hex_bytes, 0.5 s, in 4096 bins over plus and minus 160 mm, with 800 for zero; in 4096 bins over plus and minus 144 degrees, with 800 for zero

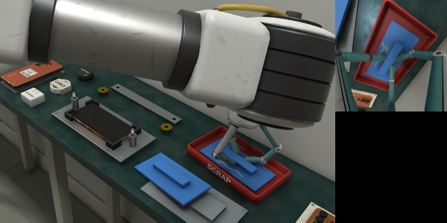R 200 631 668, 4 100 2, 75 -4 66, 25, tips 0 -21 167, 15 10 166, -14 11 166. Base. Camera 623, 3 58 81, 100 -6 0

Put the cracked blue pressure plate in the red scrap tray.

7FE800808800800800D2180079182384883F8147B784281C800800800
